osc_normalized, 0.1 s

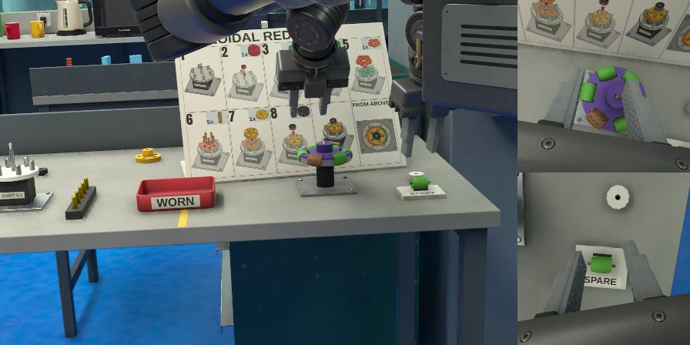R 486 -198 927, 28 -12 -95, -28 -96 4, 37. L 615 -67 995, 56 -34 -75, -52 -85 0, 38. Base. Camera -414 754 1236, 79 -55 -26, -58 -81 -4

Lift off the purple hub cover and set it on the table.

[-0.038, 0.029, -0.018, -0.012, -0.056, -0.086, 0.33, -0.013, -0.028, -0.050, 0.000, 0.000, 0.000, 0.30, 0.000, 0.000, 0.000]
